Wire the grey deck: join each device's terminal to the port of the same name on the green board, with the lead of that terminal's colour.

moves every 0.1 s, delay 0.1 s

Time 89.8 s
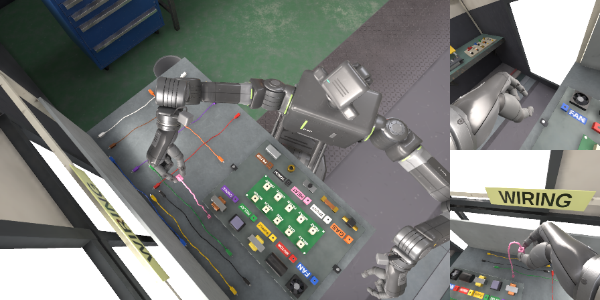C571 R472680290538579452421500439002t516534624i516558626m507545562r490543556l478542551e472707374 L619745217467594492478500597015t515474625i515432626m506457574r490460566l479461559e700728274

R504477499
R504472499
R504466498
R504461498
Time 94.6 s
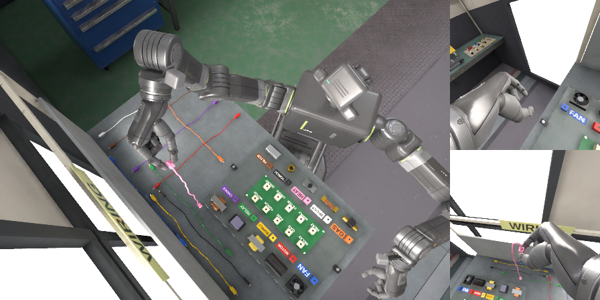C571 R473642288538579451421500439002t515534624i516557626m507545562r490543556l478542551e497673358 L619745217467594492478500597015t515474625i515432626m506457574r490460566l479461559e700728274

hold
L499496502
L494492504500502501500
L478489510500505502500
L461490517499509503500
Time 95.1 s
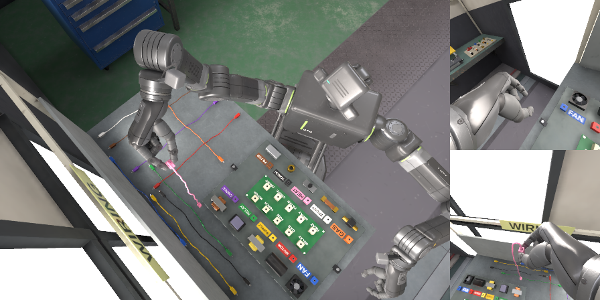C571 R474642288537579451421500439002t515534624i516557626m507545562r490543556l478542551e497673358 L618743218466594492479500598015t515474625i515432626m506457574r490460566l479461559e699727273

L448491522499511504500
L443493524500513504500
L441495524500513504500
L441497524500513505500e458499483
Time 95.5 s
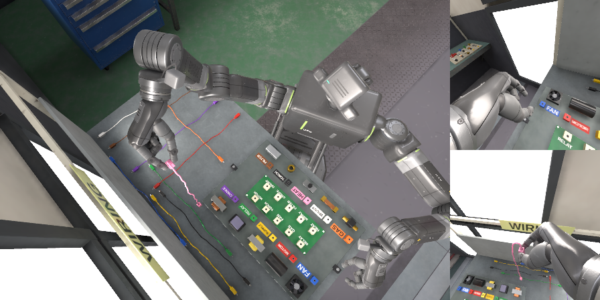C571 R473642288537579451421500439002t515534624i516557626m507545562r490543556l478542551e497673358 L598739226461592497493500600015t515474625i515432626m506457574r490460566l479461559e688727267

L440498525500513505500e457498485
L441498525500513505500e455499487
L441499525500513505500e454501489
L441500524501513505500e452502492
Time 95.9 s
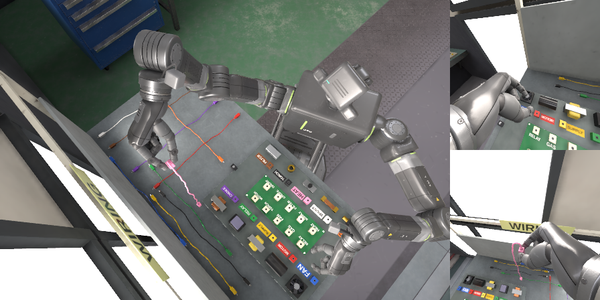C571 R473642288538579451421500439002t515534624i516557626m507545562r490543556l478542551e497673358 L573738237456590505512500599015t515474625i515432626m506457574r490460566l479461559e672726262

L441500524501514505500e451503494
L441500525501514505500e449503497
L441501525501513505500e448503500
L440500524501513505500e448502503
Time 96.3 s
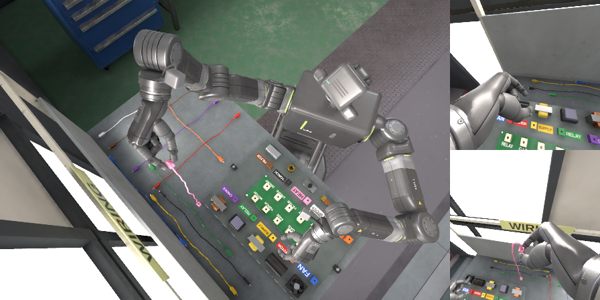C571 R473642288538579451421500439002t515534624i516557626m507545562r490543556l478542551e497673358 L548739247453587516531500595015t515474625i515432626m506457574r490460566l479461559e654727259

L441501524502513504500
L441502524502513504500
L440503524502512505500
L441505524502512505500
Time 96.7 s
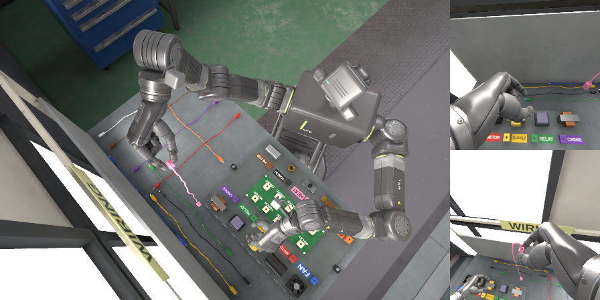C571 R473642288538579451421500439002t515534624i516557626m507545562r490543556l478542551e498673358 L523739258452584527548499588015t515474625i515432626m506457574r490460566l479461559e633728262

L442507524502512504500e448495521
L444508523502512504500e453482524
L455509517501509504500e461481522
L468510512501506503500e468488520
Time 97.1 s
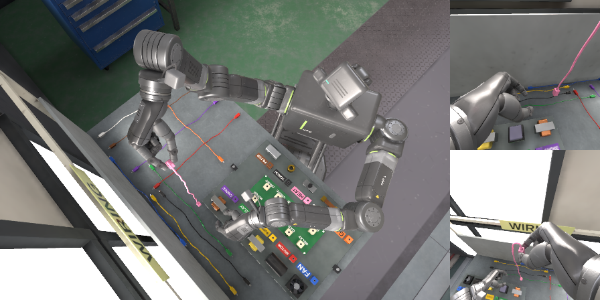C571 R473642288537579451421500439002t515534624i516557626m507545562r490543556l478542551e497673358 L498742268454580538563499578015t515474625i515432626m506457574r490460566l479461559e614726270

L484509506e480495513
L496505502500501501500e489497507
L502504500e495501504
hold
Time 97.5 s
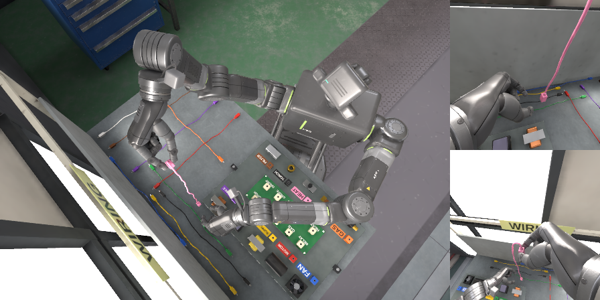C571 R473642288538579451421500439002t515534624i516557626m507545562r490543556l478542551e498673358 L489746272455579542567499574015t515474625i515432626m506457574r490460566l479461559e607722274

hold
L502499501
hold
hold
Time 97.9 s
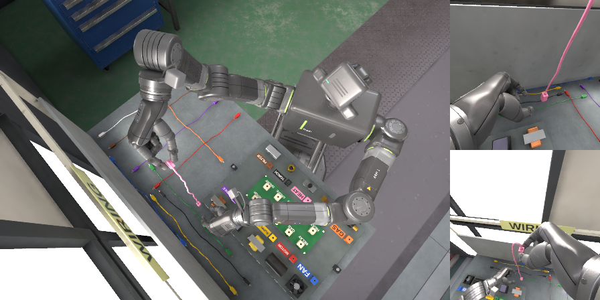C571 R473642288538579451421500439002t515534624i516557626m507545562r490543556l478542551e497673358 L489746272455579542567500574015t515474625i515432626m506457574r490460566l479461559e607722274

L498499505500500501500e491498507
L493499511501500502500e488495509
L487499517502500502500e482496513
L484500519502499502500
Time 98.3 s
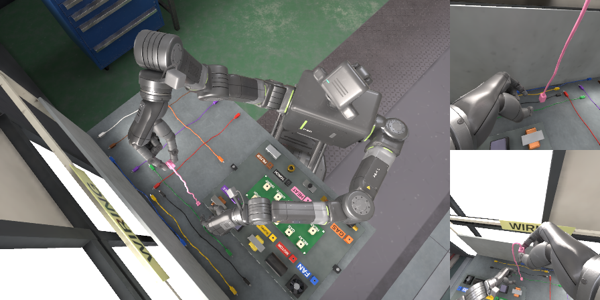C571 R474642288538579451421500439002t515534624i516557626m507545562r490543556l478542551e497672358 L487746274454578542567500574015t515474625i515432626m506457574r490460566l479461559e606720275

L486498516
L492499510
L498499505
hold
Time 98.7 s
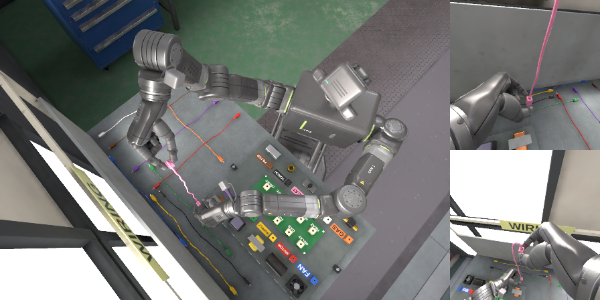C571 R473642288538579451421500439002t515534624i516557626m507545562r490543556l478542551e498672358 L481746279452576543567500574015t515474625i515432626m506457574r490460566l479461559e601719279

hold
hold
Lt501495500i500503500
L503500502t500493500i500505500
